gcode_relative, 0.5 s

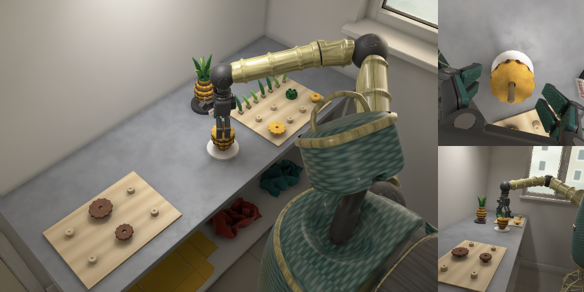R 699 -244 910, -2 3 -100, 80 -59 -3, 103. Base. Camera -132 499 1997, 51 -45 -73, -66 -75 -1

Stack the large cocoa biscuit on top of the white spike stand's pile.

G91 G1 X9.7 Y100.2 Z8.7 A-0.1 B0.0 C-0.5 S102.9
